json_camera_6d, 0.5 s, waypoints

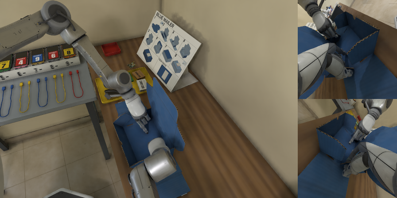R 50 238 822, 31 55 77, -33 -70 63, 0, tips 18 41 122, 21 55 122, 7 49 65, -11 47 60. L -35 103 959, 26 50 82, -45 -69 56, 34, tips 15 -30 135, 22 -115 134, 5 -45 123, -12 -46 123. Base. Camera 795, -1 -68 -74
{"right": {"position": [0.050, 0.238, 0.822], "rotation": [-0.893, 0.448, 0.038, -0.326, -0.704, 0.631], "gripper": 0.000, "thumb": [0.018, 0.041, 0.122], "index": [0.021, 0.055, 0.122], "middle": [0.007, 0.049, 0.065], "ring": [-0.011, 0.047, 0.060]}, "left": {"position": [-0.035, 0.103, 0.959], "rotation": [-0.853, 0.520, -0.044, -0.451, -0.692, 0.564], "gripper": 0.034, "thumb": [0.015, -0.030, 0.135], "index": [0.022, -0.115, 0.134], "middle": [0.005, -0.045, 0.123], "ring": [-0.012, -0.046, 0.123]}, "base": [0.000, 0.000, 0.000]}

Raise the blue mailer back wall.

{"right": {"position": [0.052, 0.243, 0.828], "rotation": [-0.900, 0.434, 0.023, -0.323, -0.704, 0.632], "gripper": 0.000, "thumb": [0.018, 0.048, 0.119], "index": [0.021, 0.050, 0.119], "middle": [0.007, 0.049, 0.066], "ring": [-0.011, 0.047, 0.060]}, "left": {"position": [-0.036, 0.111, 0.972], "rotation": [-0.861, 0.507, -0.042, -0.454, -0.729, 0.512], "gripper": 0.017, "thumb": [0.023, -0.067, 0.118], "index": [0.030, -0.111, 0.135], "middle": [0.003, -0.034, 0.113], "ring": [-0.012, -0.034, 0.113]}, "base": [0.000, 0.000, 0.000]}
